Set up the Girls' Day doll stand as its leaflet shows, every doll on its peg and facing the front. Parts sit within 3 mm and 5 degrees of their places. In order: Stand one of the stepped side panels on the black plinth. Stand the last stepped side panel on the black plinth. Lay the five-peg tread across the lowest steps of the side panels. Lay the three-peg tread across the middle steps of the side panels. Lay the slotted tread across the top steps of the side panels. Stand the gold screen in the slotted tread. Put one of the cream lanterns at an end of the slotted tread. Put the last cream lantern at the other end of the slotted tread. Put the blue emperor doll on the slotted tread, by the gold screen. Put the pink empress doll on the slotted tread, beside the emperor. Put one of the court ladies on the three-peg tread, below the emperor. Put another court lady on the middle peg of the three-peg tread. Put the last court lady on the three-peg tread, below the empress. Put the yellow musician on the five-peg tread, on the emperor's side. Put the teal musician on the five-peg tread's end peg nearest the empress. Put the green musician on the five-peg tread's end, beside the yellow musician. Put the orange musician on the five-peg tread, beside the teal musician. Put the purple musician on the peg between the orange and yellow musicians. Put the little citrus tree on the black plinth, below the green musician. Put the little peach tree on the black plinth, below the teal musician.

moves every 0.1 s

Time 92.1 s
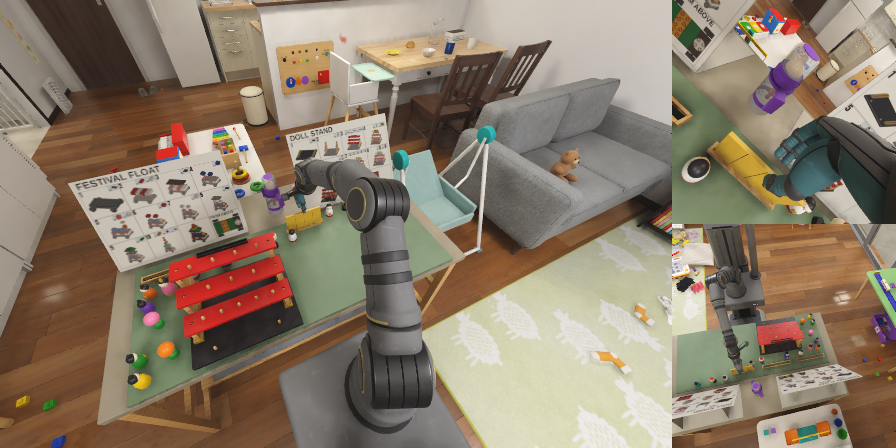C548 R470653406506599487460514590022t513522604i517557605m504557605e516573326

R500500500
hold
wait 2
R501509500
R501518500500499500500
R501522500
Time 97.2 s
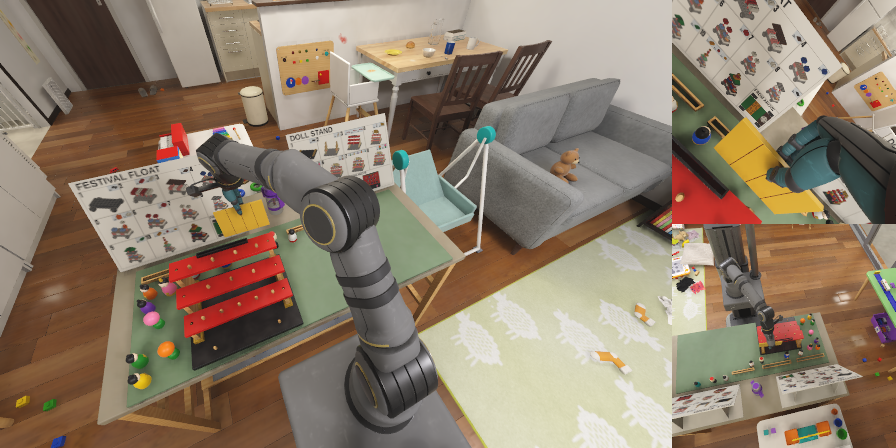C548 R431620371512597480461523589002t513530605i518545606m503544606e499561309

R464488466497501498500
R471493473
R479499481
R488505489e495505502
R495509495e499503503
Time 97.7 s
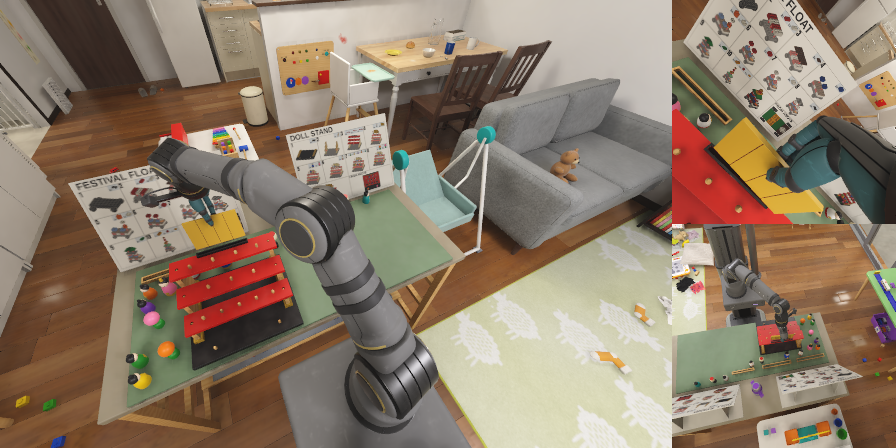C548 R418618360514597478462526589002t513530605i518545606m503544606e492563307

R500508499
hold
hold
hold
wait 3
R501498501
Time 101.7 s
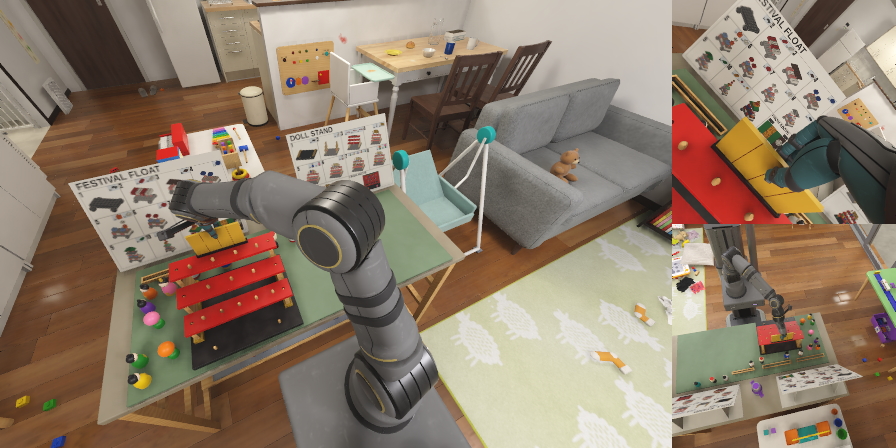C548 R420625356501600499454501589005t513528605i518546606m503545606e500554298

Rt500498500i500503500m500503500
Rm500502500
Rt500501500m500502500
Rt500501499i500502499m500502499
Rm500502499
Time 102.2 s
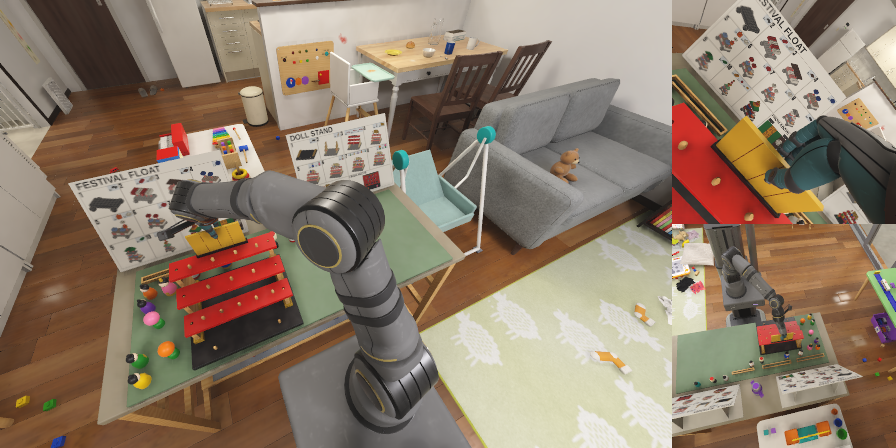C548 R420625356501600499454501589008t513528605i518549606m503549605e500554298

hold
hold
Rt499498500i500503500m500503500
Rt499497500i500504500m500504500
hold
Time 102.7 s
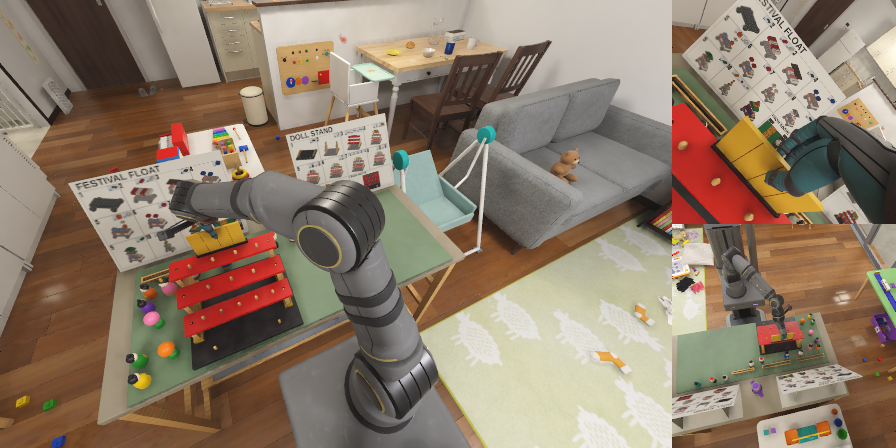C548 R420625356501600499454501589014t513526604i518553605m503553605e500554298

hold
hold
R501495501
R501489501
R501482501
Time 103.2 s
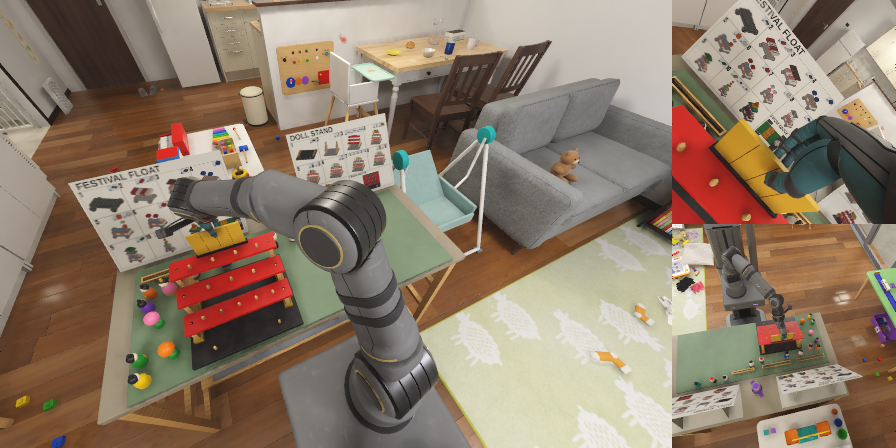C548 R420622356502600499454501589016t512525604i518554605m503554605e500554297

R500478500
R500476500
R501477500
R501483501
hold
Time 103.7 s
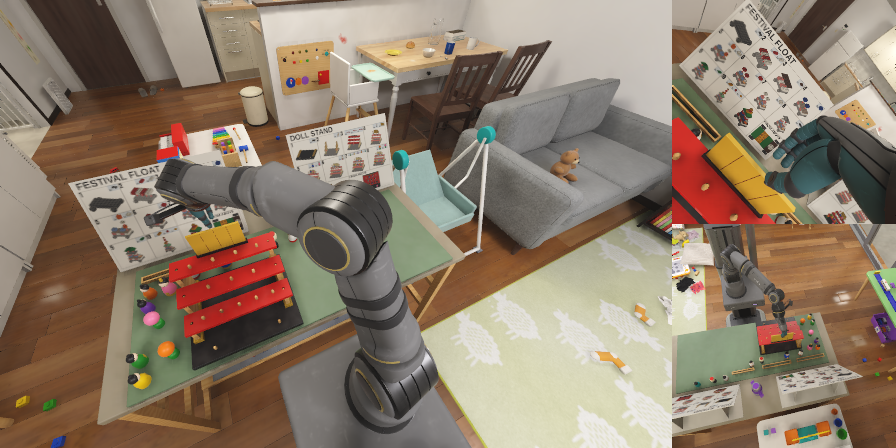C548 R420613356501600499454501589016t512525604i518554605m503554605e501553296

hold
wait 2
Rt500496501i499505501m500497498
Rt500485502i498516502m501487488
Rt500474501i496528501m502483473
Rt501470498i496526498m502489466
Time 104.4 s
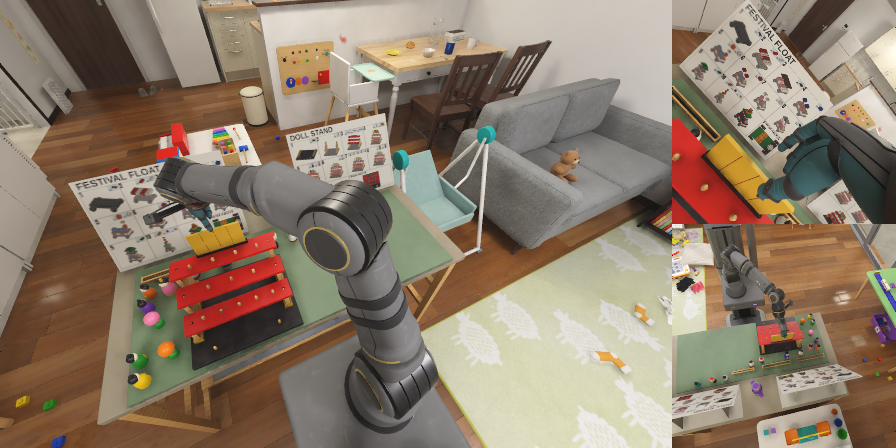C548 R420613356501600499454501589037t512507606i515576607m504538586e501553296

Rt501477497i497519496m501497473
Rt500487497i498509497m500500485
Rm500499493
Rm500499496
Rt500499500
Rt500507502i500497501
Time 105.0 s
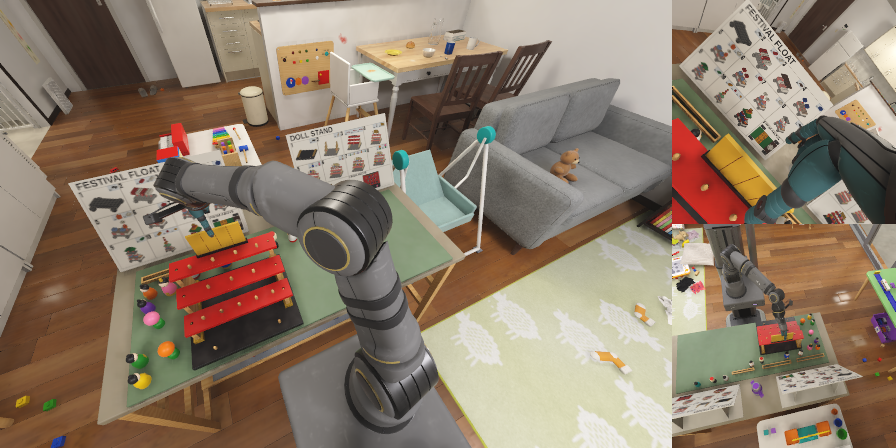C548 R420613356501600499454501589060t513490603i513587604m505537563e501553296

R502497502t500513501i500492501
R503494503500498500500t500515501i500488501
R507493507500495500500t500511500i500489500
R510494512500491500500t500510500i500490500
R517500519500487500500t500505500i500490500
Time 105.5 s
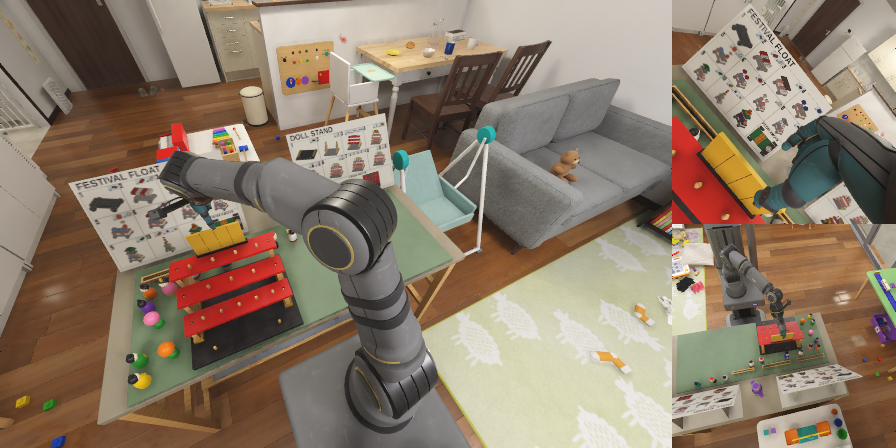C548 R422611358502600499450501586036t513506605i513573606m505537562e503552296

R522505525500483501500t500505500i500497500
R526512528500480501500i500497500
R527517531500478501500i500497500
R527524531500477500500t500503500
R528530532500477500500t500504499i500496499m500500499
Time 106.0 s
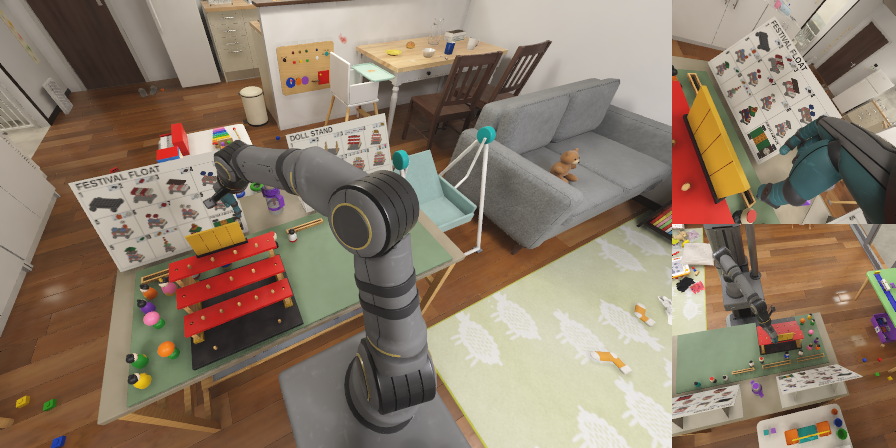C548 R432617370501600500426501567027t513511605i513566606m505537562e510554303

R527538531500477501500t500501500i500499500m500499500e525523541
R527546530500478501500t500501500m500500501
R523552526500481501500i500501500m500500501
R519556521500484500500
R513554515500488500500
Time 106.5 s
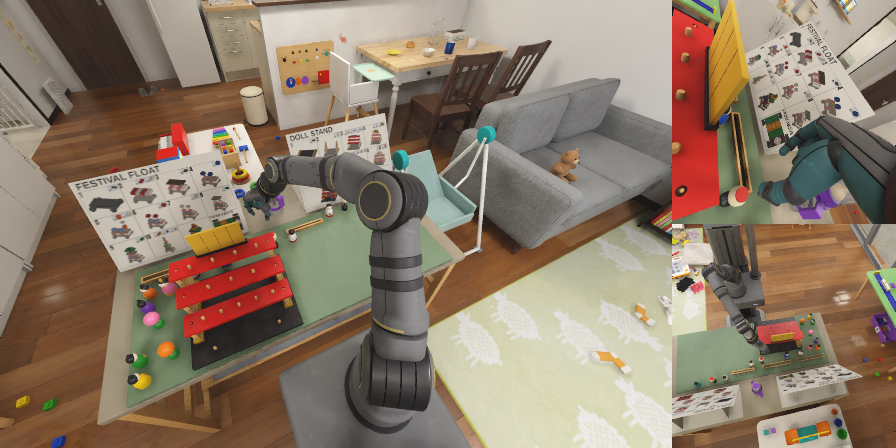C548 R442635381500600500410500543025t513513605i513565606m505537563e520566321

R509549509500492500500
R505540505
R503532502
R501520501
hold
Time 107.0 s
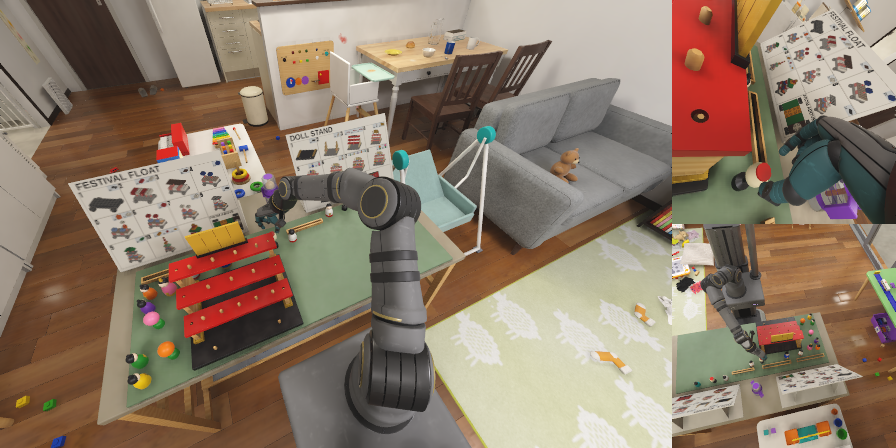C548 R446655384500600499406500534025t513513605i513565605m505537563e522576328

hold
hold
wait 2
R501509499501499500500
R501517498
R501522499
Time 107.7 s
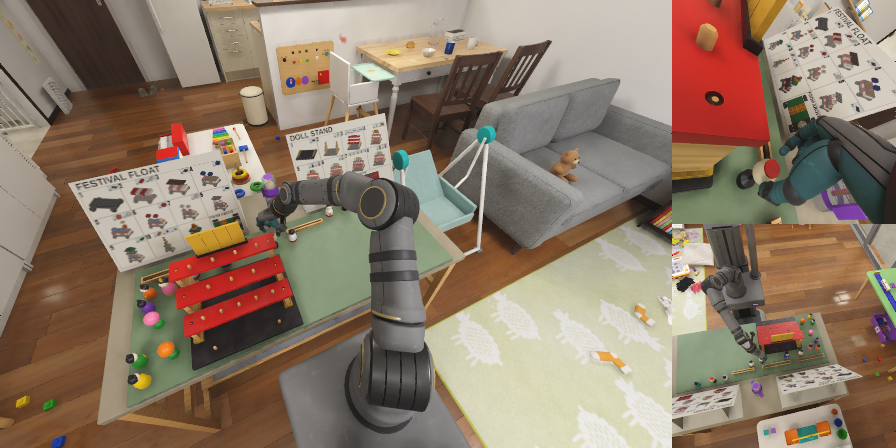C548 R446660384500600500406500534025t513513605i513565605m505537563e522577329

R501519500
R500512500
hold
hold
Rt500503500i500497500
Rt500505500i500495500
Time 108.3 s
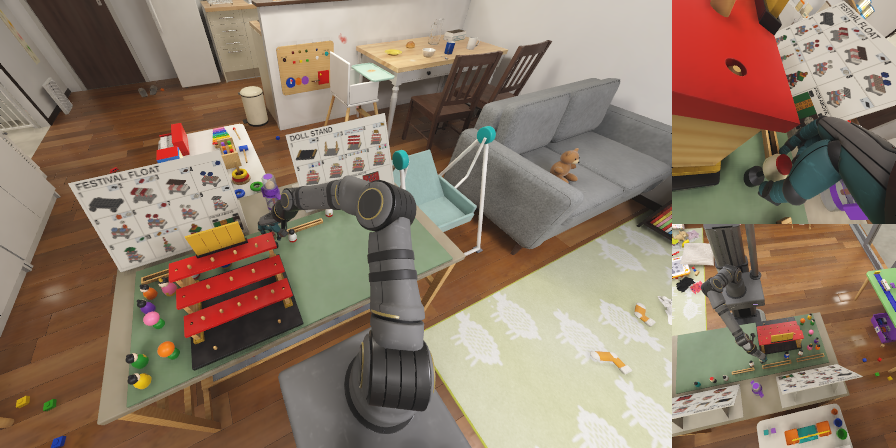C548 R446664384500600500406500534024t513514605i513564605m505537563e521580330

Rt500505500
Rt500505500i500495500
Rt500504500i500495500
Rt500504500i500495500
Rt500502500i500497500
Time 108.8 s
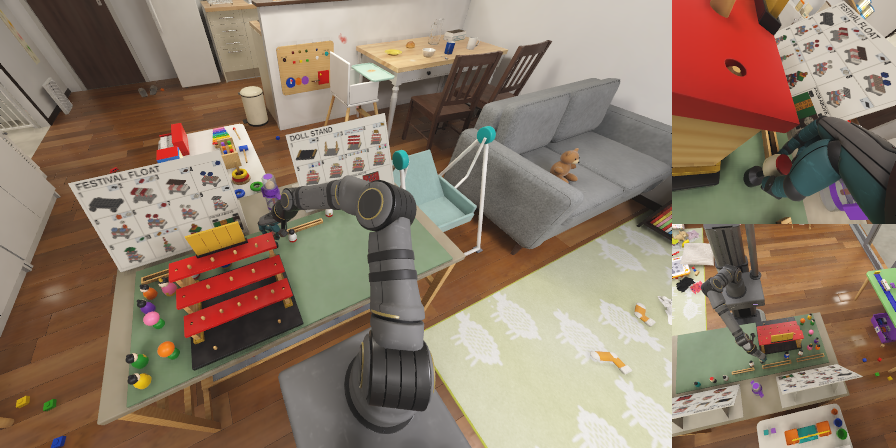C548 R446664384500600500406500534015t513520605i513558606m505537563e521580330

Rt500504499i500496499m500500499
Rt500507498i500494498m500500497
hold
Rt501508498i501493498m500500497
Rm500500497
Rt500507499
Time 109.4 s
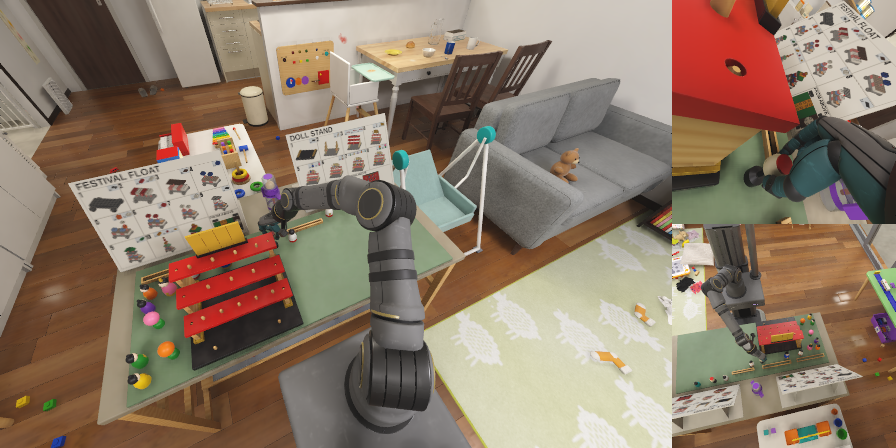C548 R446664384500600500406500534013t513521604i513557605m505537559e521580330

Rm500500497
R501498500
R501489500
R500478500i501493499m500500498
R500464499
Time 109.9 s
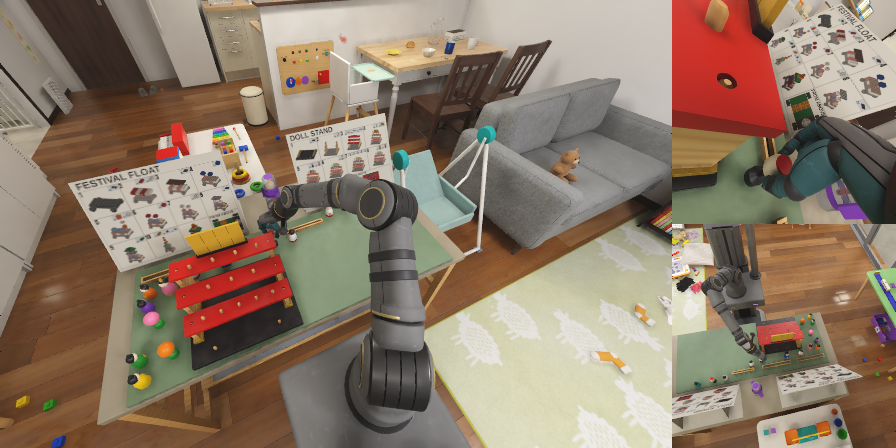C548 R446662384500600501406500534013t513521604i513557605m505537556e522578329

R499454498
R497444497
R495439495
R492438491500501501500
R489438488
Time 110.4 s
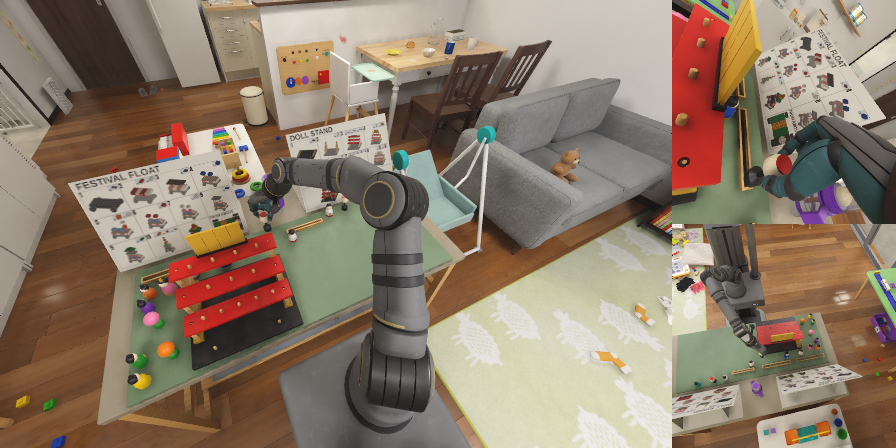C548 R444636382500600501406500534013t513521604i513557605m505537554e522567322

R484440483
R480443479500501500500
R475447474
R472452470500502500500
R468458466500502500500e485488482
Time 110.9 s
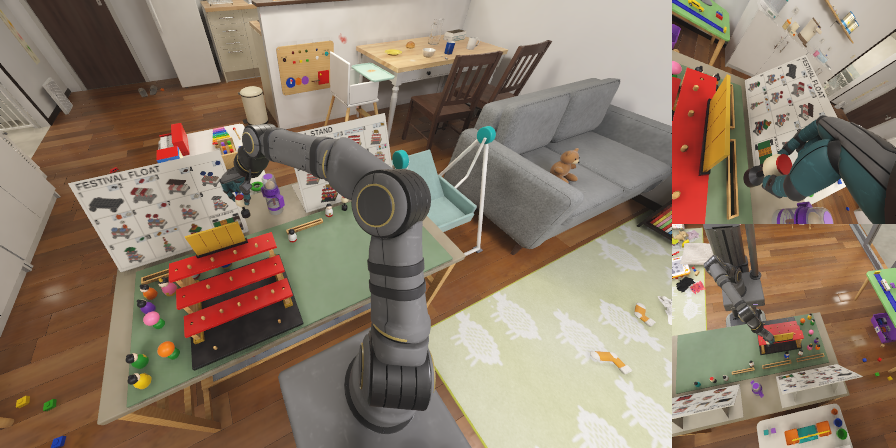C548 R436613374500600501407499535013t513521604i513557605m505537554e517558312

R464465462500503500500e484490483
R461475459500503500500
R458483456500503500500
R457493455500503500500
R457501455500503501500
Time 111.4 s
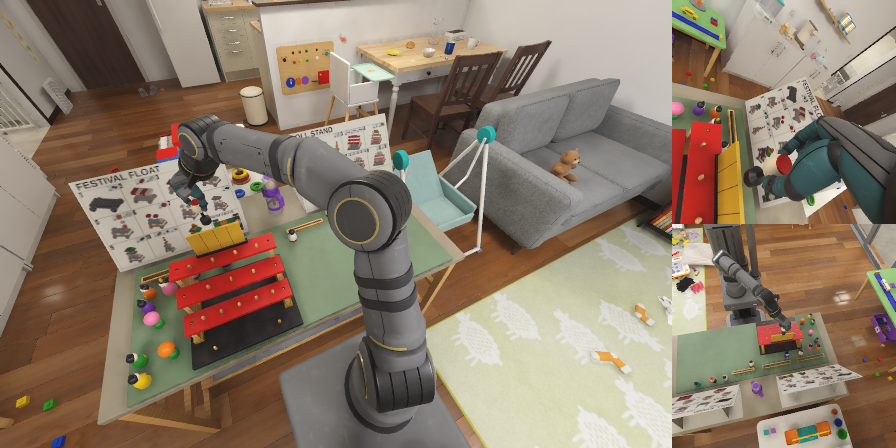C548 R416601354500600501408500540013t513521604i513557605m505537554e508555305

R461512459
R467519465500502501500
R478525477
R488528487
R496533496
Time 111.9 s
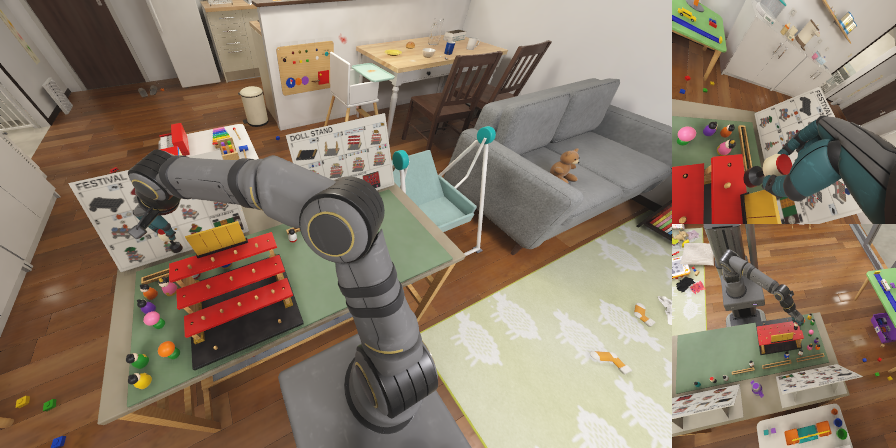C548 R403609340500600501410499543013t513521604i513557605m505537554e501556302

R500537500
R501535500
R501528500
R501517500
hold
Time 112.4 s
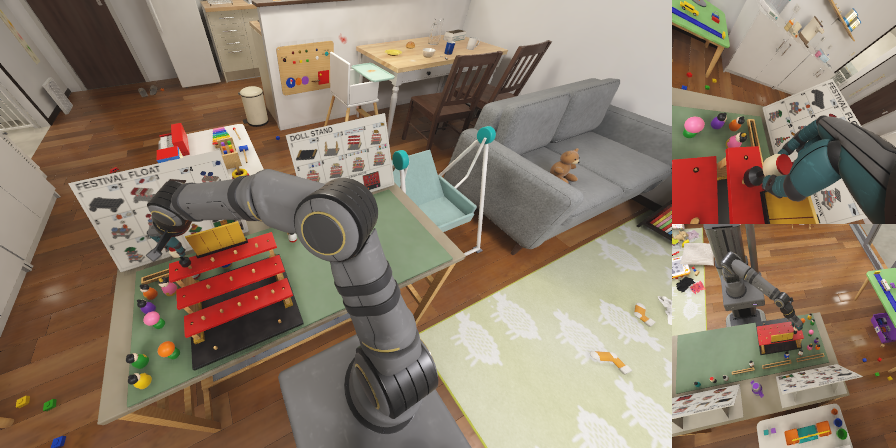C548 R402623340499600501410499543013t513521604i513557605m505537554e499557304

hold
hold
R501501502
R501504502
R501506502
R501508501
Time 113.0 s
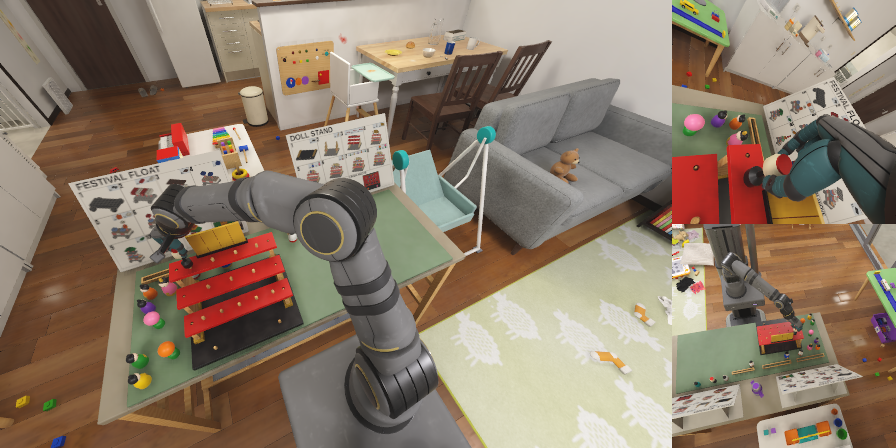C548 R402625340499600501410499543013t513521604i513557605m505537554e499558304

R501508500
R501507500
R501504501
R501502501
hold
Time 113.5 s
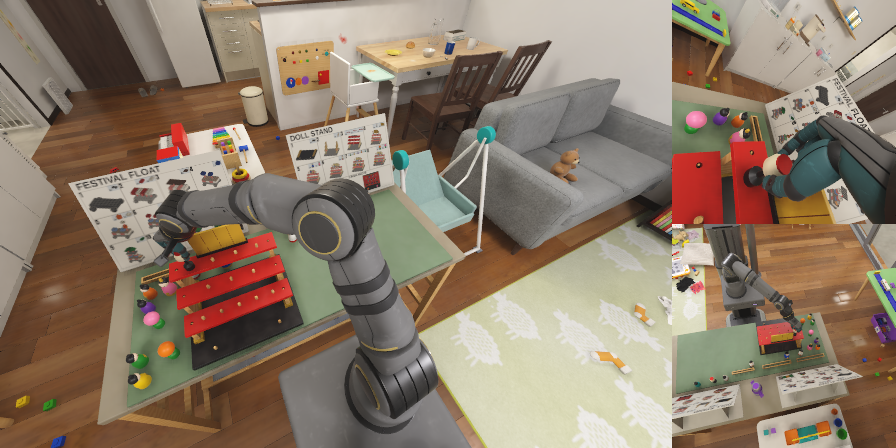C548 R403628340499600501410499543013t513521604i513557605m505537554e498558305

hold
hold
R501498501t501504499i500496499
Rt501500500i500499500
Rt500499500i500501500
R500497500t499498500i500502500
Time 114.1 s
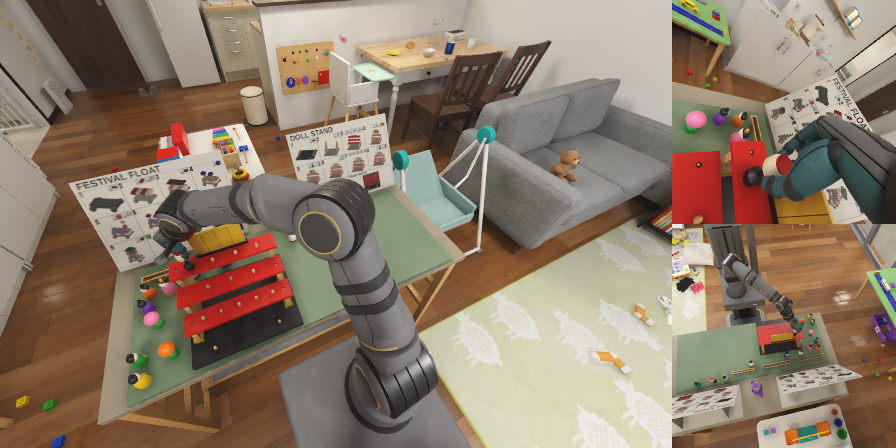C548 R403628340499600501410499543015t513520605i513558606m505537554e498558305

R500489500t499498500i500502500
R501479500t500497500i501503500
R502471502500501500500t500497500i500504500m500500503
R505469504499502499500t500499500i500502500m500500505
R512473510499504499500t500496500i499504500m500500505
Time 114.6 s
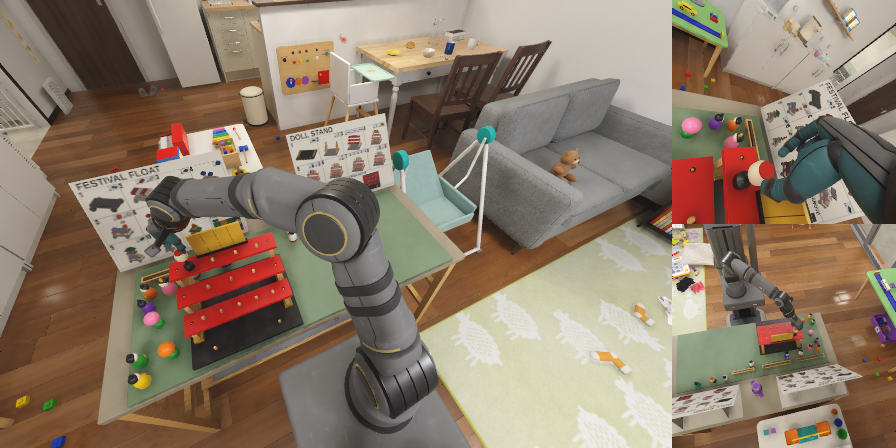C548 R403620340499600501410499543020t512517605i513562606m505537556e500557303

R521478518500507500500t500497500m500500505
R532485528500512500500
R542490537500516500500i500501500
R549496543500518500500m500500501
R551501545500519500500e519493495
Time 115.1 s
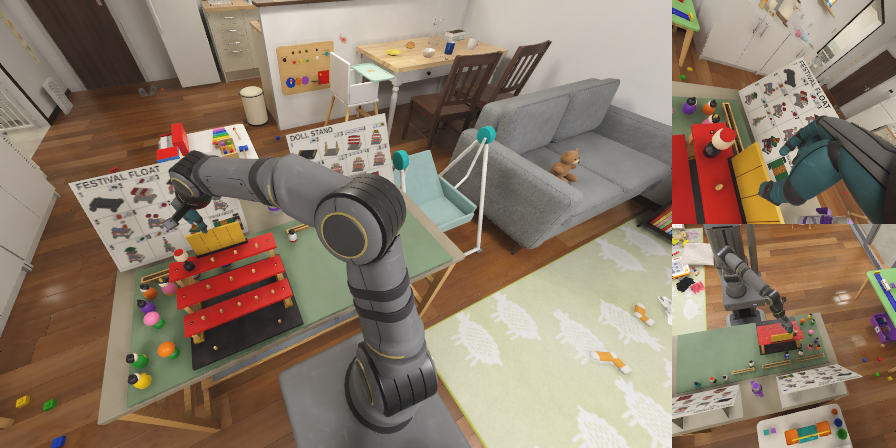C548 R418612353500600501420499560024t512514605i512565606m505536562e507553299

R551505544500519500500
R550507544500519500500
R550509544500518500500
R550511544500518500500
R550512544500519500500
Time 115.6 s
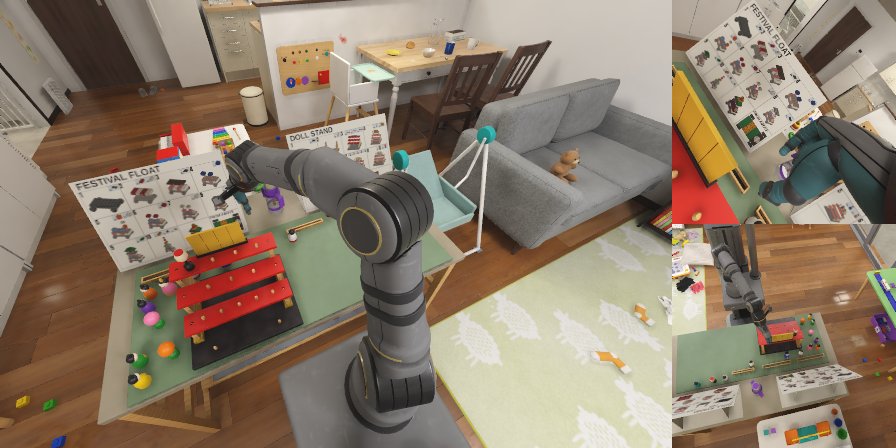C548 R440616372500600501440499580024t512514605i513565606m505536562e513551299

R550513543500519500500
R550514543500519499500
R549516543500518499500
R549517543500518500500
R549518542500518500500
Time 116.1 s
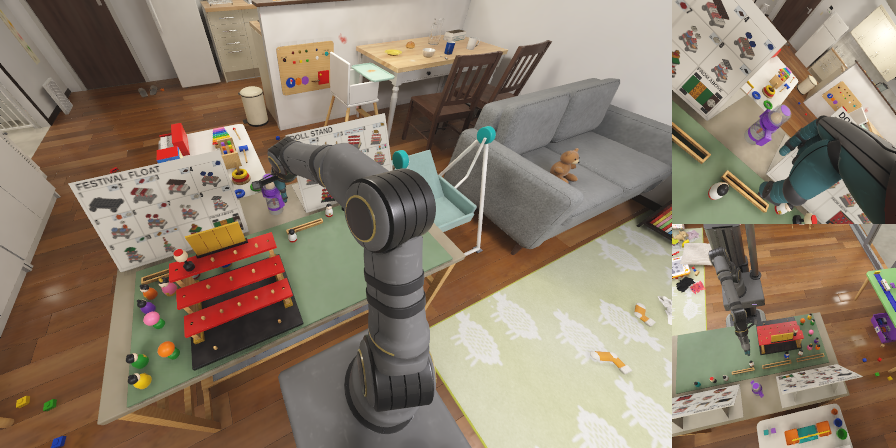C548 R463623391500600500465500594024t512514605i513565606m505536562e515554304

R548519542500518500500
R548520542500518500500
R547522542500518500500
R547524541500518500500
R546526541501517499500e504524528
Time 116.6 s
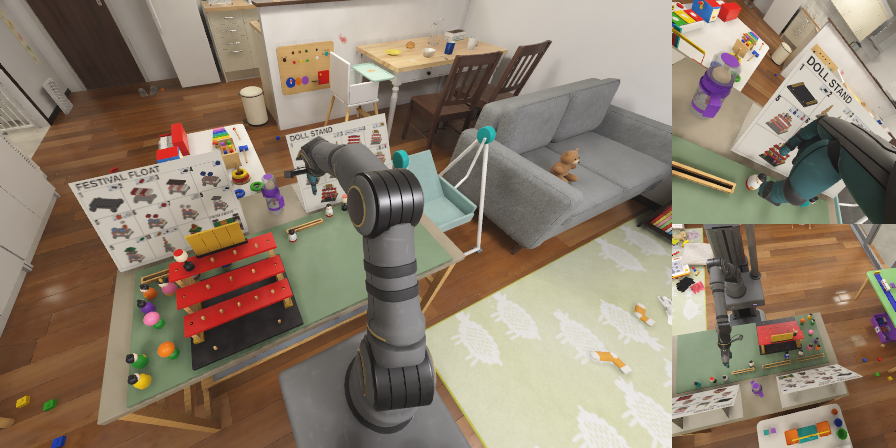C548 R484632410500600499493501600024t512514605i513565606m505536562e515560314

R546528540501517499500e504527528
R544530538501516500500
R541532535500515500500
R535533530500513500500
R528533524501510500500
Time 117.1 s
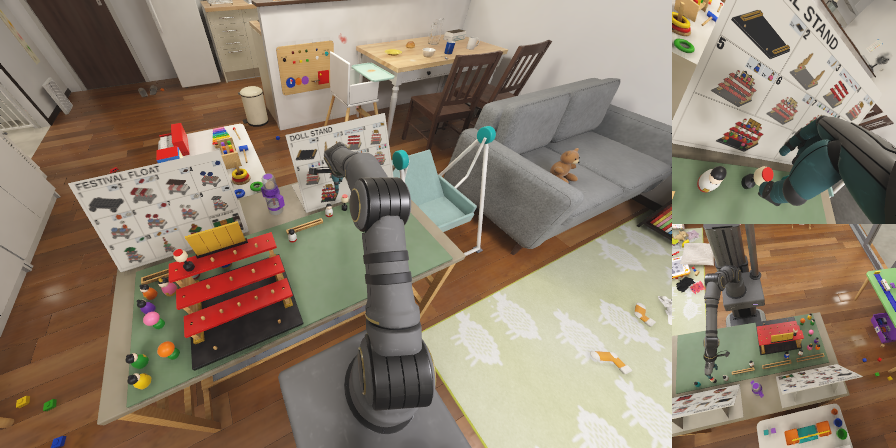C548 R502644425500600499515501599024t512514605i513565606m505536562e517574327

R518530516501507500500
R511525510501504500500
R504516505
hold
hold
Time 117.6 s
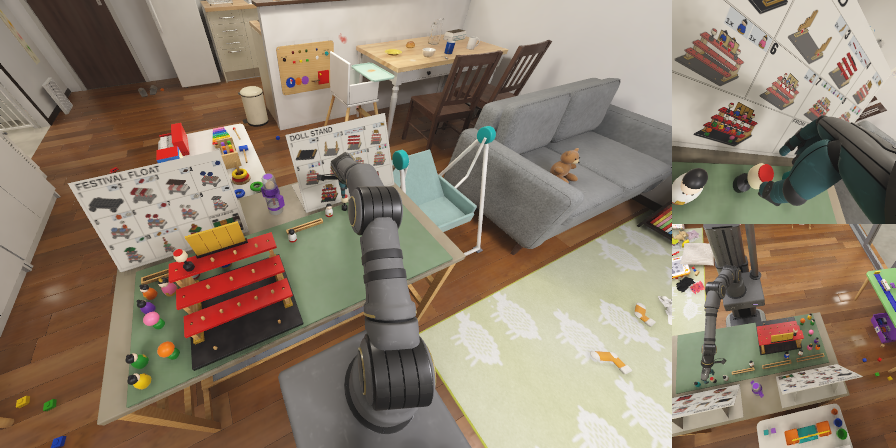C548 R509656430500600500524500597024t512514605i513565606m505536562e517582331

hold
hold
hold
R500500499
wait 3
R501509500
R501518499
R501523499
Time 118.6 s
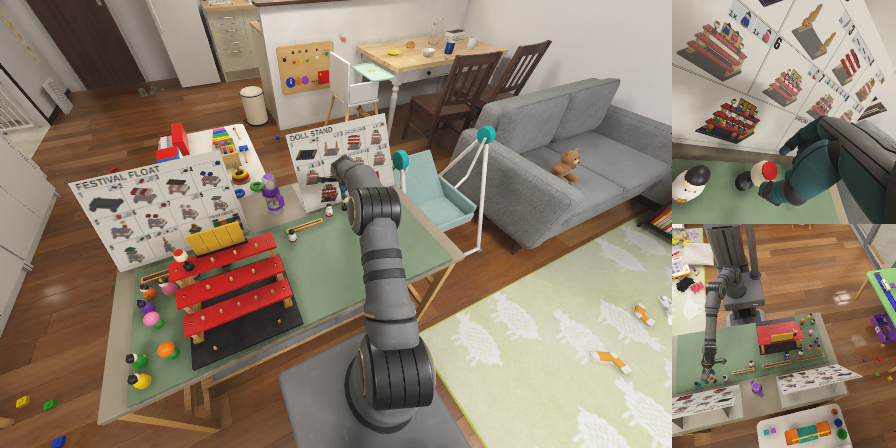C548 R509658430500600500524500597024t512514605i513565606m505536562e517583332

R500519500
R500512500500501499500
hold
hold
Rt500503500i500497500
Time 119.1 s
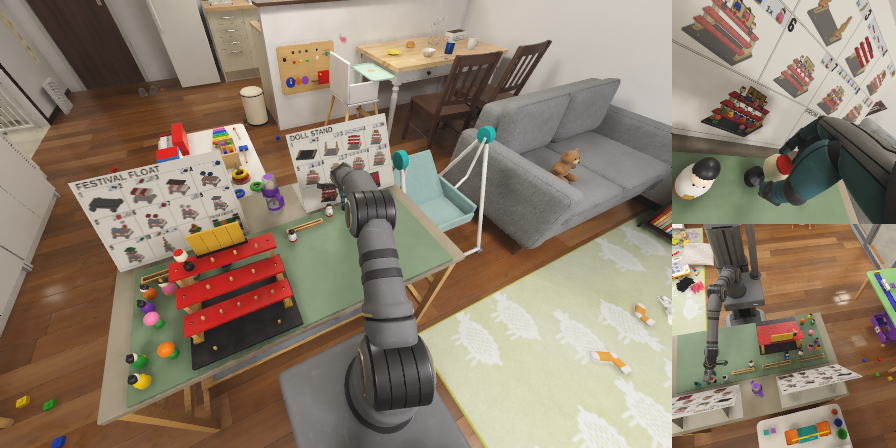C548 R509664430501600500525500597024t512514605i513565606m505536562e515585333

Rt500505500i500494500
Rt500505500
Rt500505500i500494500
Rt500505500i500494500
Rt500504500i500494500
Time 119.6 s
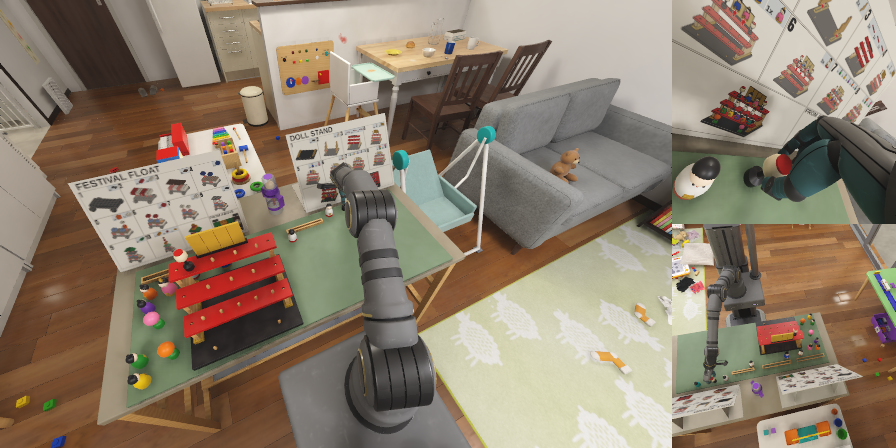C548 R509664430501600500525500597015t512520605i513558606m505536562e515585333

Rt500501499i500497499
Rt501505498i501494498m500500499
Rt501507498i501493498m500500497
Rt501508499
Rm500500497
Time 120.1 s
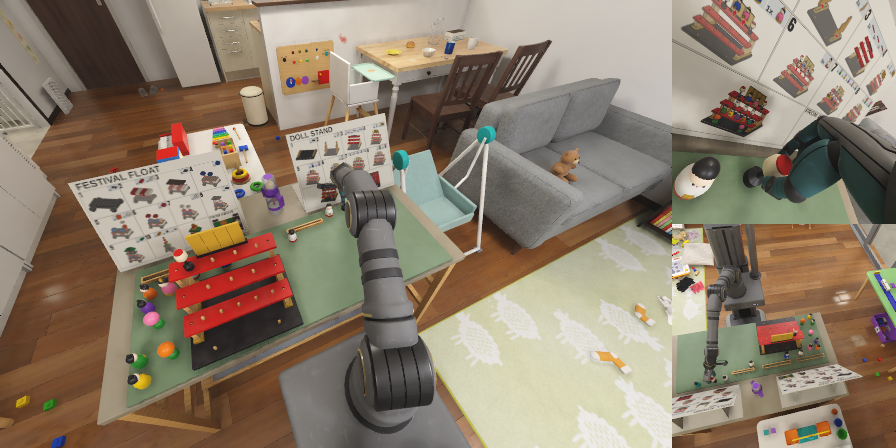C548 R509664430501600500525500597014t513520604i513556605m505537560e515585333

Rm500500497
hold
hold
R500489500m500500497
R500479499
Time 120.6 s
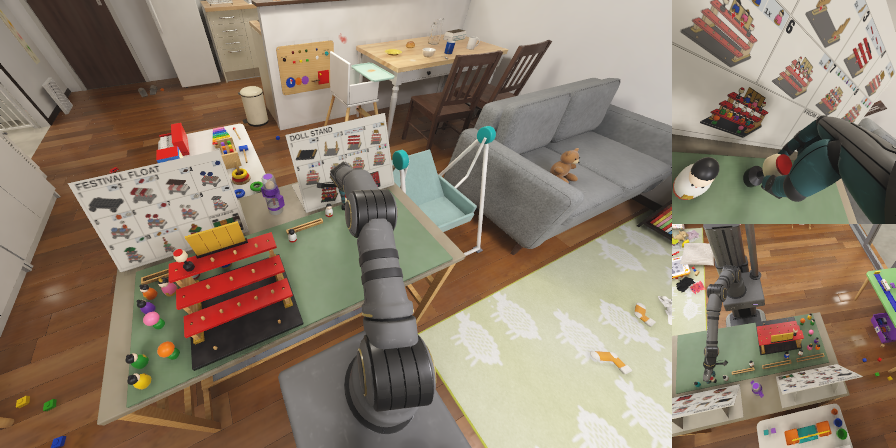C548 R509662430501600500525500597014t513520605i513556605m505537556e515585333

R496472495
R490471489500502501500
R480469477499504501500
R471466467499507500500
R464465458500508500500
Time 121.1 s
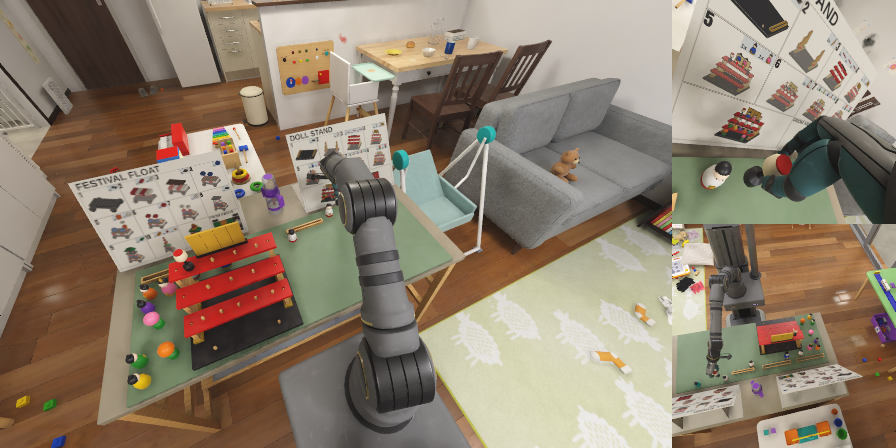C548 R503650423500600500529500596014t513520605i513556605m505537554e512574326

R461467455500509500500
R459469453500510500500
R458472452499510500500
R458474451499510499500e488479468
R458475451499510500500
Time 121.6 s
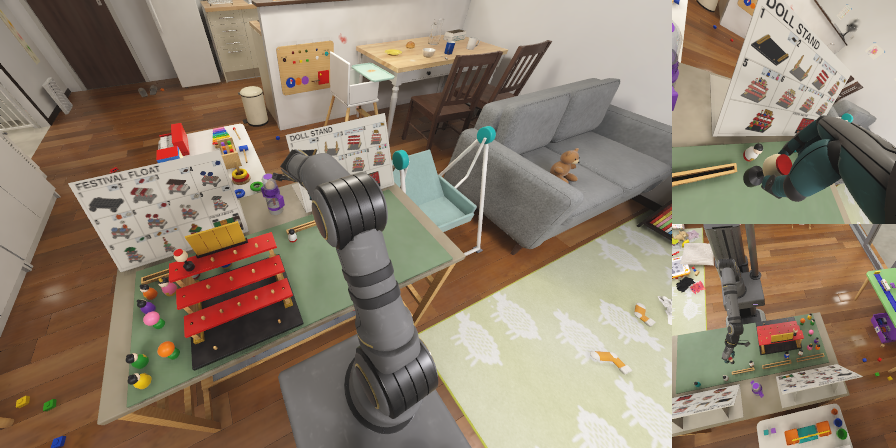C548 R482635400500600500544500590014t513520605i513556605m505537554e503560310

R457476451499510500500
R457477451499510500500
R456479451499510499500
R456480450499510499500
R456481450499510500500
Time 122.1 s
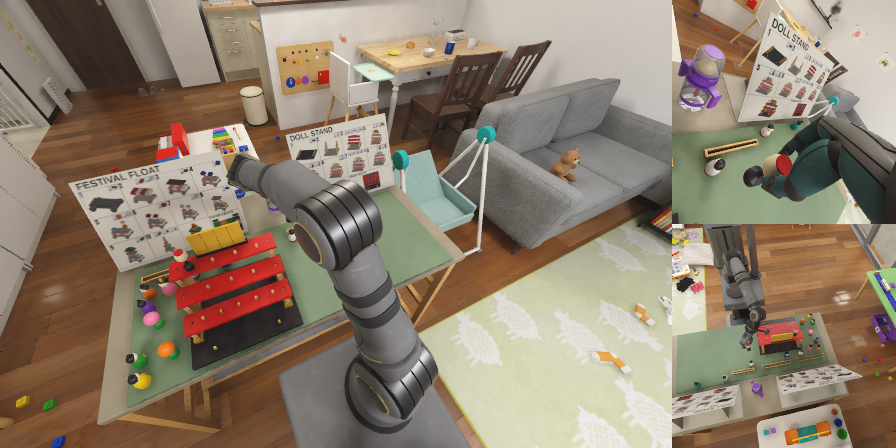C548 R462626379500600500557500582014t513520605i513556605m505537554e499555299

R457483450499510500500
R459486453500509500500
R462490457500508500500t499507498i501493498m500501500
R470495466499507500500
R478501475499505500500
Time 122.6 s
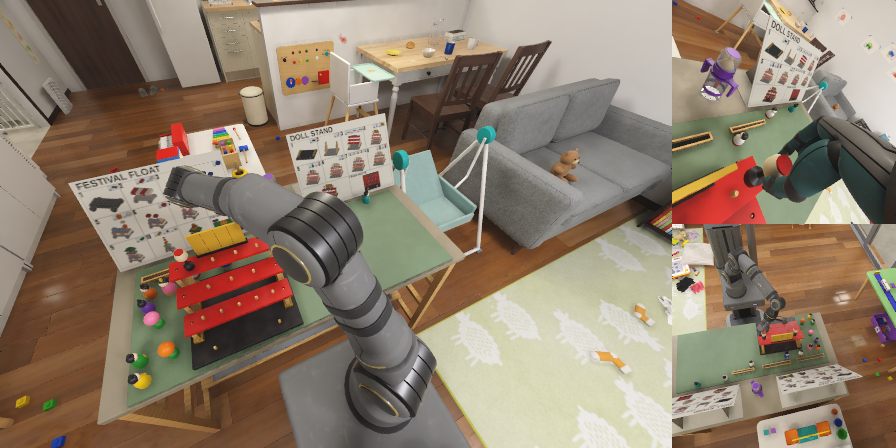C548 R445621360500600500567500574014t512520604i513556605m505537554e493556294

R488507486
R495510494
R499508498500501500500
hold
hold
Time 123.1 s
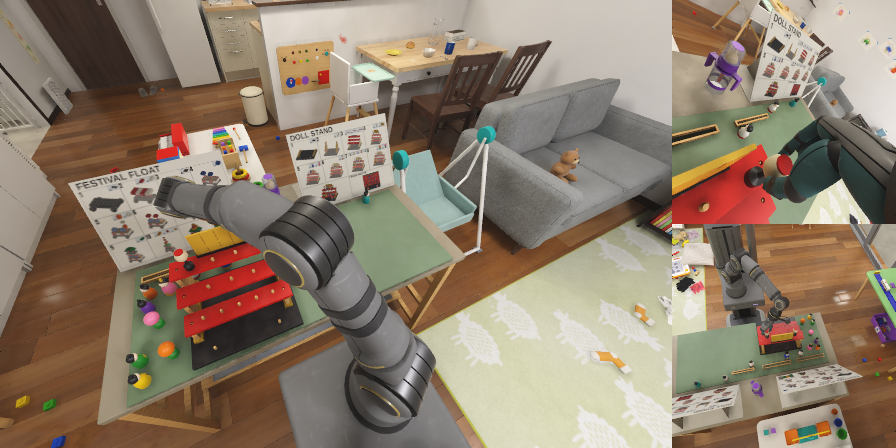C548 R443624357500600499569500572014t512520604i513556605m505537554e490557294

hold
Rt501507499
hold
R501500502
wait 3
R501501501
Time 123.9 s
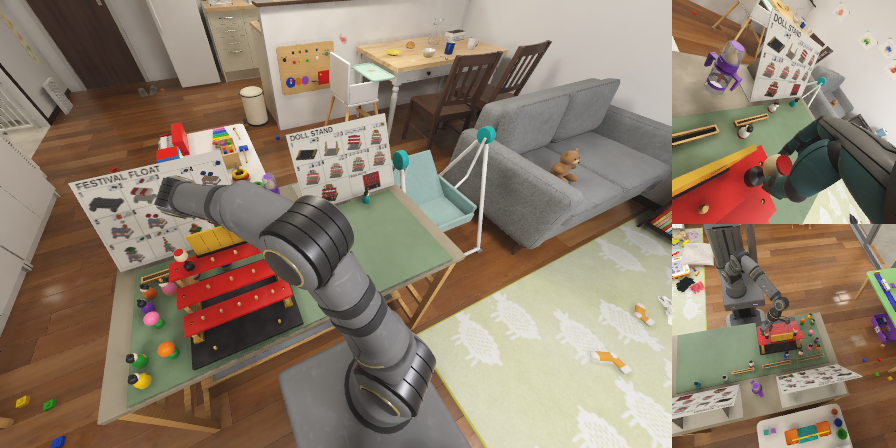C548 R443624357500600499569500572014t512520604i513556605m505537554e490557294

R502504502
R502507502
R501508501
R501508500
R500507500
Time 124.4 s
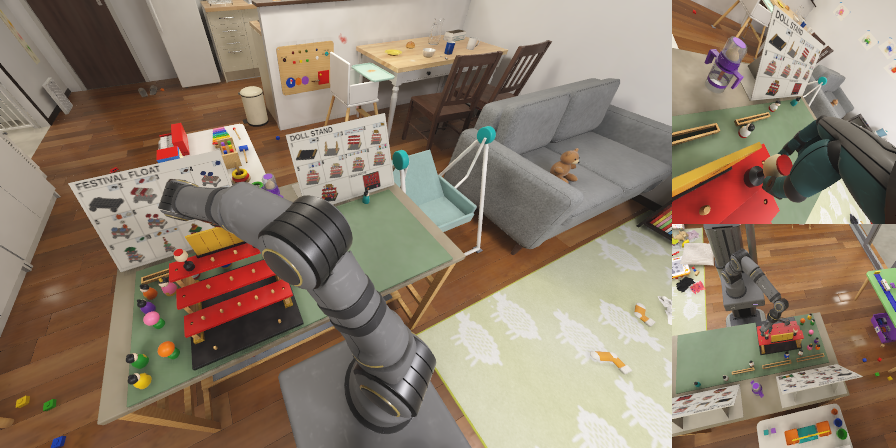C548 R443627357500600499569500573014t512520604i513556605m505537554e490558295

R501505501
hold
hold
hold
R501499500t502505499i501495499
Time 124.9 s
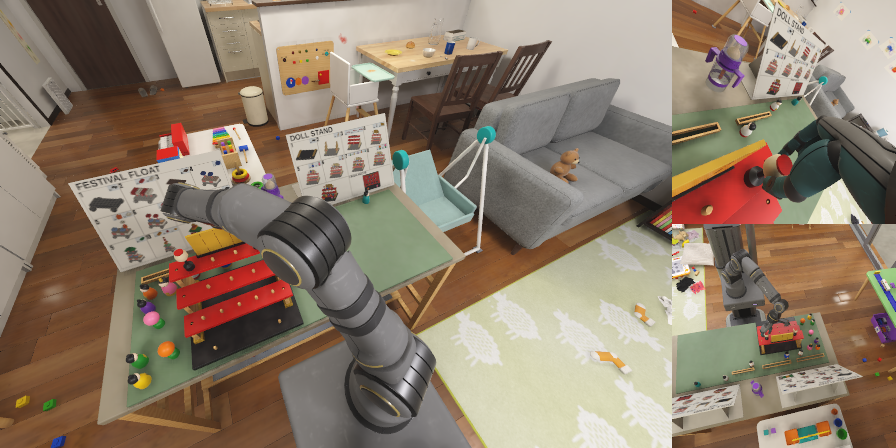C548 R443628358500600499569500573014t512520604i513556605m505537554e489558295

R500498500t500502500i500498500
Rt500499500i500501500
R500497500t499499500i500501500
R501488501t499498500i500502500
R501477501t500498500i500502500
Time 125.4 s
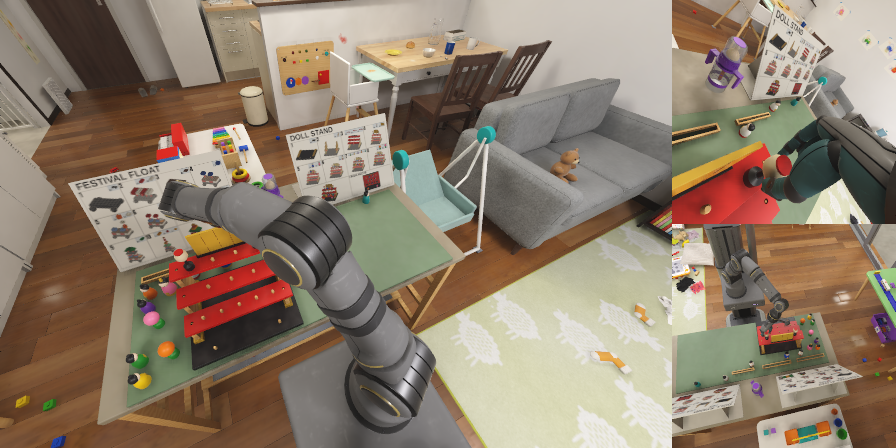C548 R443625357500600499569500573017t512518605i513558605m505537554e490558294

R501466501t500496500i500503500
R501462500t500497500i500504500m500499503
R501471500m500500505
R501485500t501500500m500500505
Rm500500505
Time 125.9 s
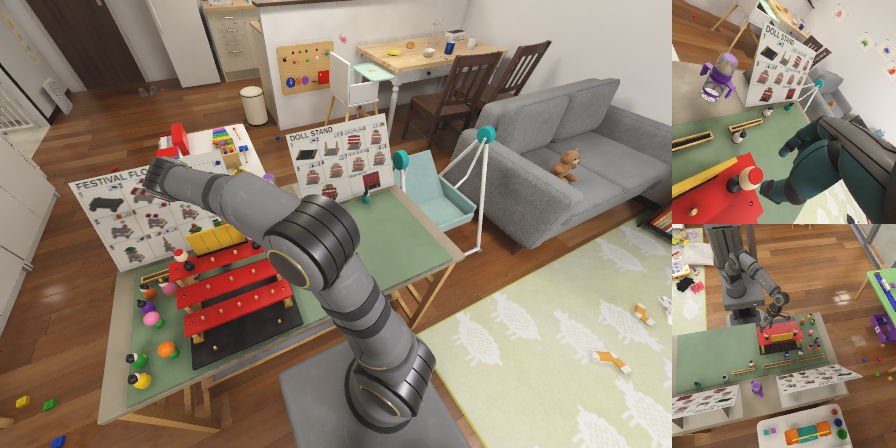C548 R443614357500600499569500573022t512515604i513563605m505537559e492556293

hold
hold
hold
hold
B500505500
B500515500
